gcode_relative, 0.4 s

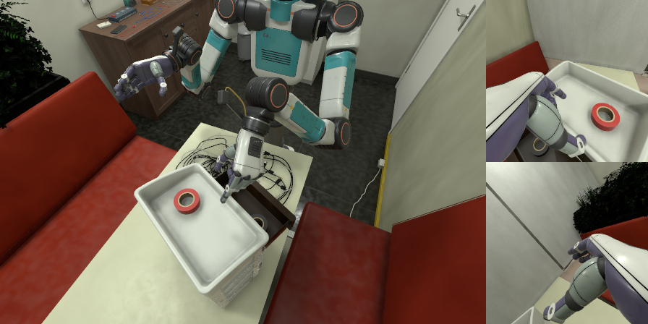R 514 -221 466, 87 46 -17, 48 -87 10, 93, tips 15 -10 122, 21 103 119, 4 105 123, -13 105 119, -28 101 98. L 629 81 382, 38 -48 -79, -79 -62 0, 46, tips 15 -3 121, 15 -91 122, 6 -36 87, -9 -31 79, -18 -32 70. Camera 851 256 826, -53 -28 -80, -44 90 -2

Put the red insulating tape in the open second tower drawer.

T2 G91 G1 X16.6 Y-26.5 Z5.6 A-4.0 B-3.2 C-0.8 S46.0
